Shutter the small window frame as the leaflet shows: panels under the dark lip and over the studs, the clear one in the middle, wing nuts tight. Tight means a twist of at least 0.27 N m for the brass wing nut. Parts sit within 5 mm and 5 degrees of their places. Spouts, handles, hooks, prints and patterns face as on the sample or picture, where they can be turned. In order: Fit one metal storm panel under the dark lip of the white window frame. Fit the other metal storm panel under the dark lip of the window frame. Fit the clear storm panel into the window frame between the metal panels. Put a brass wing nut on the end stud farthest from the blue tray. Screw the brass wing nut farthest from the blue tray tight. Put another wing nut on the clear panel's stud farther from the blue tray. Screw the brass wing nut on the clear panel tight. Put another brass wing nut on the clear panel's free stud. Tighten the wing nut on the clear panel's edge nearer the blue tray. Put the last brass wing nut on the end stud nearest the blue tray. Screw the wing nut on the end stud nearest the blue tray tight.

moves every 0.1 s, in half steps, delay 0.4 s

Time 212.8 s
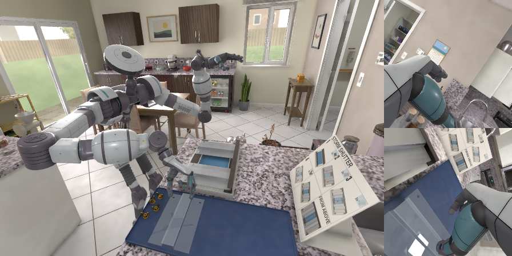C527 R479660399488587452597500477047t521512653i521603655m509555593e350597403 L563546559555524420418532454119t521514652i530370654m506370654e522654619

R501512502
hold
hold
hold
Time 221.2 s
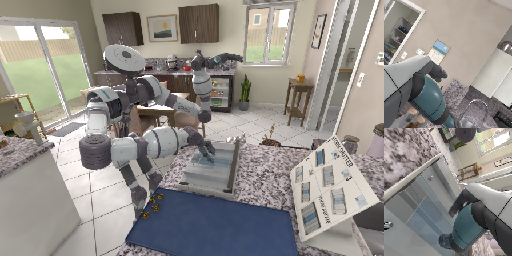C527 R524672488548586486530499595027t521526653i522591654m509555578e399604410 L563546559555524420418532453119t521514652i530370654m506370654e522654619

hold
R502498499
R502496499t500500499i500500499
R500490500501500504500t500498500i500502500
R501482502503500510500t500492500i499507500m500499504
R503472500505500516500t501490500i500510500m500500507
R504462499506502521500t501491500i500509500m500501509e525474509
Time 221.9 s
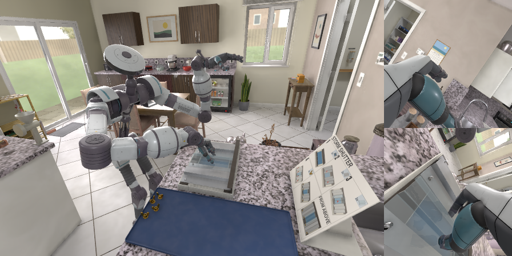C527 R524671487548586486530499596030t521523653i522593654m509555578e399604410 L563546559555524420418532453119t521514652i530370654m506370654e522654619

R506456498507502525500i500504500m500500508e529470511
R504458499507500525500m500499506e533474513
R503468500506500521500i500499500m500499504e526484510
R502478499504500515500e519490508
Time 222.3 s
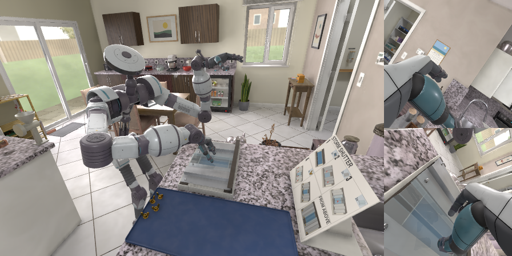C527 R524667488541590488530499595042t521515653i521602654m509555584e402600411 L563546559555524420418532453119t521514652i530370654m506370654e522654619

Re508492504
R500496500t500501500m500500501
hold
hold
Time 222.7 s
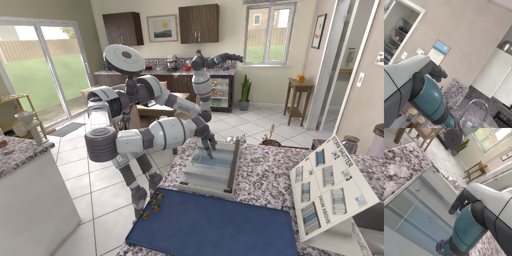C527 R524660488527596492530499595047t522512653i521604654m509554592e407597413 L563546559555524420418532453119t521514652i530370654m506370654e522654619

hold
Rt500497501i501504501m499500505
Rt500489502i505510502m499502525
Rt500481501i506519501m498528550
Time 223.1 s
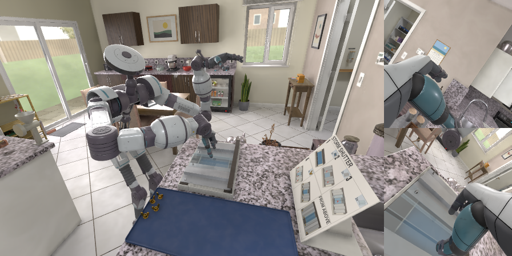C527 R524659488525597493530499595046t522512653i521603654m509554593e408596413 L563546559555524420418532453119t521514652i530370654m506370654e522654619

Rt500479498i508516499m500567552
Rt500486497i508513497m502563531
Rm503544508
Rm501519500
hold
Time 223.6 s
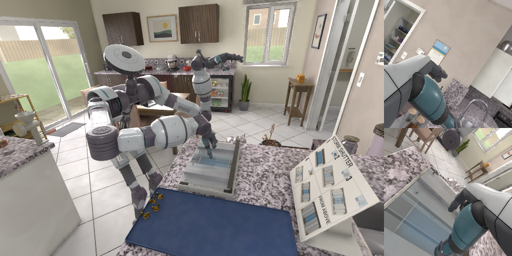C527 R524659488525597493530499595078t521497654i527621656m506569636e408596413 L563546559555524420418532453119t521514652i530370654m506370654e522654619

hold
Rm500501500
Rt500502501i501504499
R494500495t500509502i501500499m500496500
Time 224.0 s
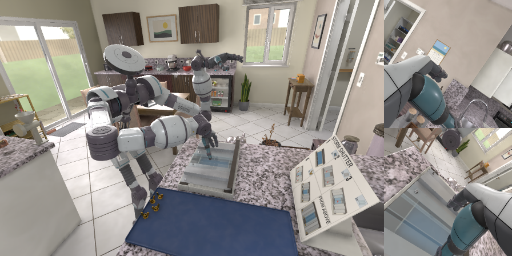C527 R524659488525597493530499595119t521487652i533624655m509629655e408596413 L563546559555524420418532453119t521514652i530370654m506370654e522654619

R485500487501502502500t500513501i500496499m500493500
R468500472501502504500t500513501i500492500m500490500
R451500457499504506500t500510500i500491500m500490500e451494480
R435498442499504508500t500510500i500491500m500489500e432490474
R423496433499506508500t500510500i500490500m500489500e421490473
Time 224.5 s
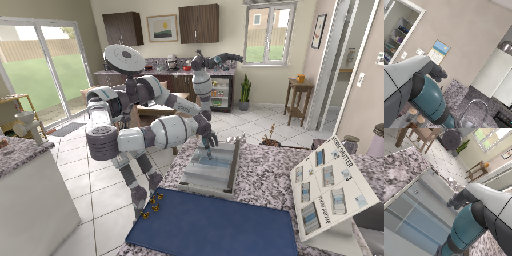C527 R523659487525597493530499595113t521492653i534624655m509628655e406596413 L563546560555524420418532453119t521514652i530370654m506370654e522654619

R416496428500506510500t500511500i500490500m500489500e415494475
R415500427500506510500t500510500i500489500m500490500e412496478
R417496425500506510500t500509500i500489500m500490500e412494482
R417498425500506513500t500508500i500489500m500490500e412496485
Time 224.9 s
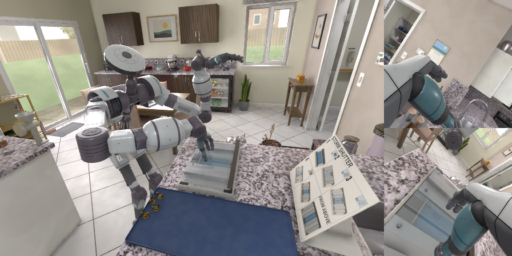C527 R513659478520598492533501594085t522507654i534612655m509614655e393595408 L563546559555524420418532454119t521514652i530370654m506370654e522654619

R415498427500506513500t500508500i500490500m500489500e412496488
R415496427500506513500t500508500i500490500m500489500e415496492
R415498427500506510500t500509500i500489500m500489500e412498495
R417496425500506510500t500510500i500494500m500489500e416496499
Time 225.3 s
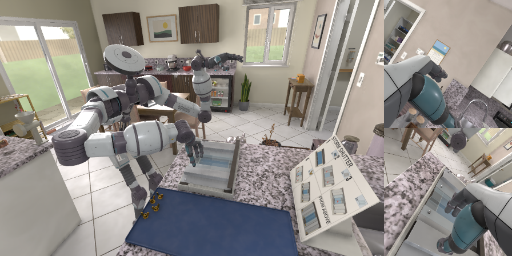C527 R495658463514599491537503593060t521519654i534598655m509601655e375594404 L563546559555524420418532454119t521514652i530370654m506370654e522654619

R418504427500506513500t500505500i500494500m500495500e422500500
R420504430500506513500t500504500i500495500m500495500e427500504
R423514433500506510500t500503499i500497499m500498499e431504506
R430512436499504508500t501515496i499493498m500492497
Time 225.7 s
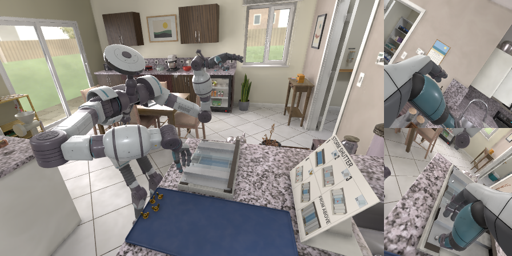C527 R478658448507599491541506591035t521530654i534584655m509586655e356594402 L563546559555524420418532454119t521514652i530370654m506370654e522654619

R438530447500504510500t500502500i500499500m500499500
R451540457501504507500t500507498i500496499m500497499
R471546472t499495502i501503501m500502502
R487540487
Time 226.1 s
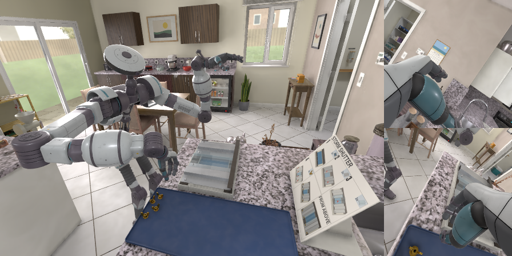C527 R461659433500600491544508589023t522536653i533579654m509580654e341594404 L563546559555524420418532454119t521514652i530370654m506370654e522654619

R499526498i500503501
R503512500498500501500t500498500
hold
hold
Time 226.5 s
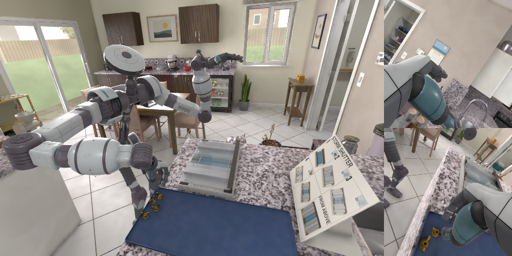C527 R452667426496600491545509589017t521540653i534577654m509578654e336597404 L562546559555524420418532454119t521514652i530370654m506370654e522654619

hold
R498508501500502500500
R498518501500506500500
R498530501500506500500e496502501
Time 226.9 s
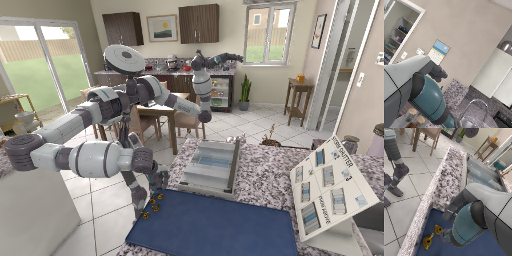C527 R452670426496599491545510589021t521537653i534579655m509579655e337598404 L563546559555524420418532453119t521514652i530370654m506370654e522654619

R498532501500504500500e500502500
R500528500
R500524500
R500514500
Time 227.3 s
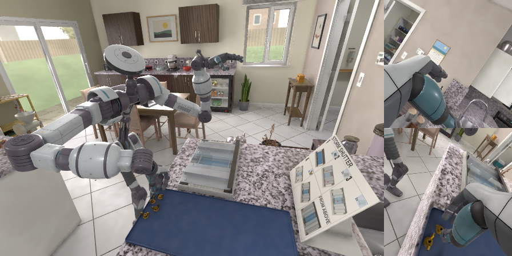C527 R452673426495599491548510587021t521537653i534579655m509579655e336598404 L563546559555524420418532453119t521514652i530370654m506370654e522654619

hold
hold
hold
Rt500504500i500496500m500496500
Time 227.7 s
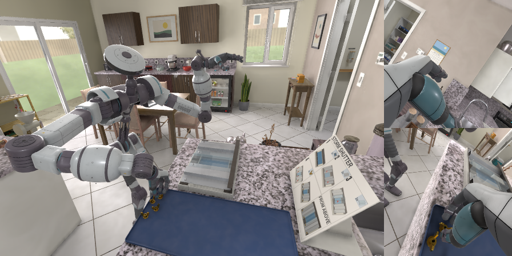C527 R452678426495599491548510587021t521537653i534579655m509579655e337599404 L563546559555524420418532453119t521514652i530370654m506370654e522654619

Rt500505500i500494500m500494500
Rt500505500i500494500m500494499
Rt500505500i500494500m500494499
Rt500504500i500494500m500495500
Rt500504500i500494500m500495500
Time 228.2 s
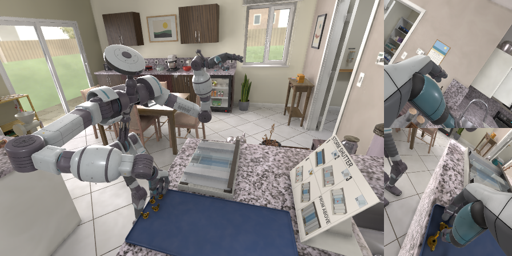C527 R452678426495599491548510587015t521540653i534576655m509575655e336599404 L563546559555524420418532453119t521514652i530370654m506370654e522654619

Rt500505500i500494500m500495500
Rt500505500
R500492500t500505500
R500478500t501502499i499497499m500499499
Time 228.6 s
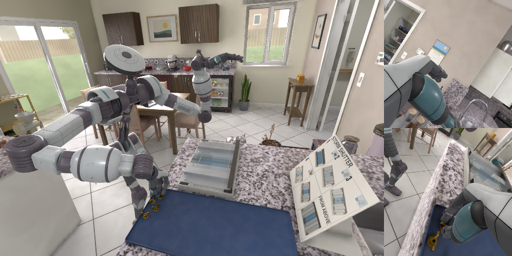C527 R452678426495599491548510587003t521545653i534568655m509568655e336599404 L563546559555524420418532453119t521514652i530370654m506370654e522654619

R501456502t501505498i499495498m500498499
R502432503t501509496i499494497m500496497
R512418521500498500500i499494498m500496498e504474499
R526420550501494502500t502508497e529472495
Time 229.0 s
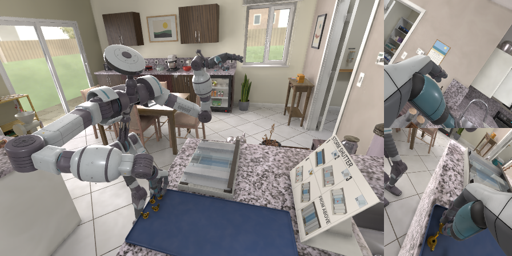C527 R452676426495599491548510587000t521549654i534565655m509565654e336599405 L563546559555524420418532453119t521514652i530370654m506370654e522654619

R542434576500492503500t501504499i499496499m500498500e549476492
R551458595497490502500e571484490
R556474601497488502500i499498499e579486491
R555488604498488501500i499497499e586490494
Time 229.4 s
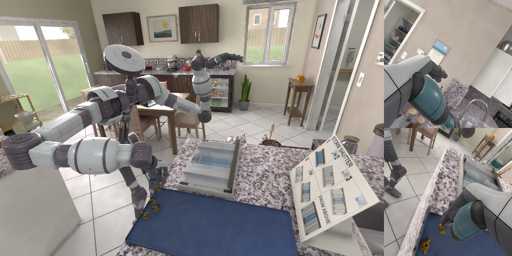C527 R454661430496599491547510588000t521553651i534562654m509563653e338594404 L562546559555524420418533453119t521514652i530370654m506370654e522654619

R555490604500488500500t501504499e593488499
R552500606498488501500t502506499m499498499e594492500
R555498607497488500500t501504499e598490505
R555502607497488500500e604494510
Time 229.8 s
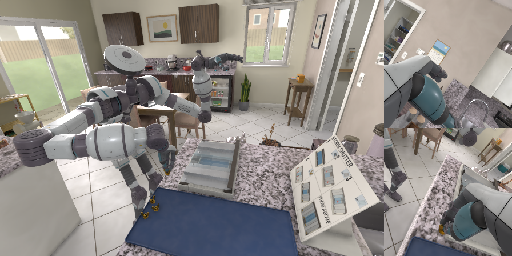C527 R465654450495599488540513591000t521553652i533562654m509563654e353591403 L563546559555524420418532453119t521514652i530370654m506370654e522654619

R557500605500488500500m500498499e606490516
R555500604500488500500e608490522
R555498604499488498500e608488528
R555500607497488500500t502505498e613494534
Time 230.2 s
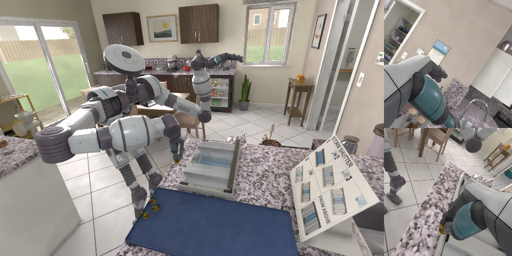C527 R476654472495599486532515594000t521553652i533561654m508563654e374589404 L563546559555524420418532453119t521514652i530370654m506370654e522654619

R553500608497488500500t502507497i499496498m500497498e613494541
R555500607499488498500t502505498e611494548
R554500605499488498500t501506498e607494553
R554500605499488498500t501507498e603492557
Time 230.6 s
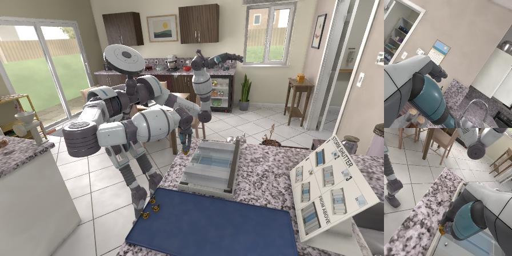C527 R487654493496599484524516596000t521553652i533561654m509563654e398587410 L563546559555524420418532453119t521514652i530370654m506370654e522654619

R553500604499488498500e600492564
R554502602499488498500e597496569
R550508600498490501500e594504572
R548512594497490500500e582504570
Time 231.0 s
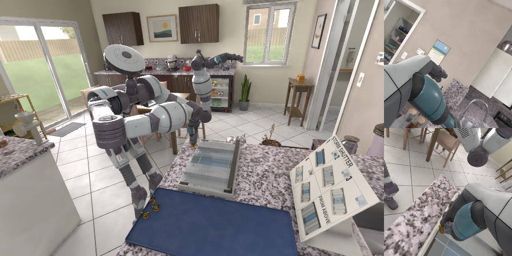C527 R498655515497598482515518597000t521553652i533560653m509563653e420585420 L563546559555524420418532453119t521514652i530370654m506370654e522654619

R542520584499490498500e572510566
R538528572499492498500e559516560
R525540552500494500500e543526542
R514536525e522520521
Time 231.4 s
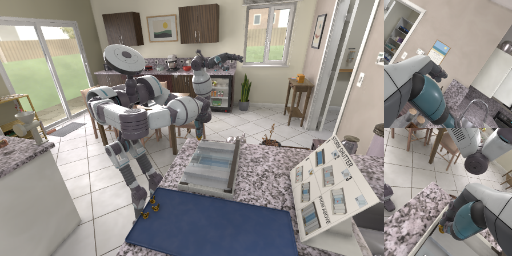C527 R509656535497598480508520598000t522554652i533560653m509564654e440585435 L563547559555524420418532453119t521514652i530370654m506370654e522654619

R504530505
R499512498500500497500t500503499i500499500m500498499
hold
hold
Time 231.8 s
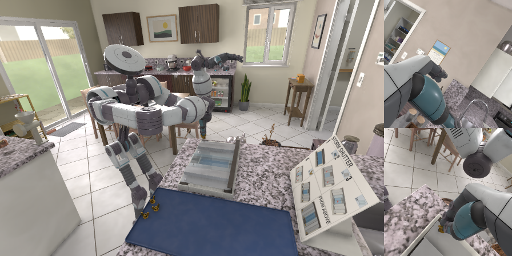C527 R515663546498598479503521598000t522554652i533560653m509564654e449589445 L563546560555524420418532453119t521514652i530370654m506370654e522654619

hold
R503502500497500500500m499497499
R503504500496500501500
R502504503493500501500
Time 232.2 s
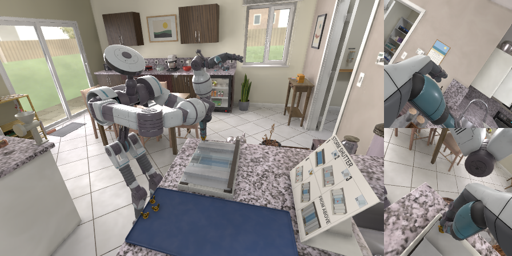C527 R514664546499598480503520598000t523554652i533560654m509564654e449590445 L562546559555524420418532453119t521514652i530370654m506370654e522654619

R502504503493500501500
R501504504493500501500
R501504504493500501500
R502504503493500501500
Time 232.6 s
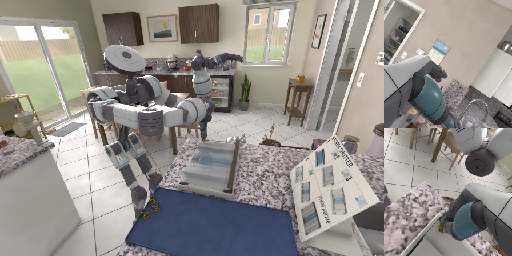C527 R515665546499597477503523597000t523554652i533560654m508564654e450589446 L563546559555524420418532453119t521514652i530370654m506370654e522654619

R501504502493500501500
hold
R500500500
hold
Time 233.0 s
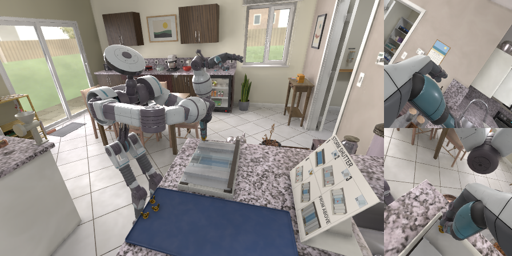C527 R515666547499596472503528596000t523554652i533560654m508564654e452587449 L563546559555524420418532453119t521514652i530370654m506370654e522654619

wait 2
R500502500497500500500
R500506500
R500506500
R500508500
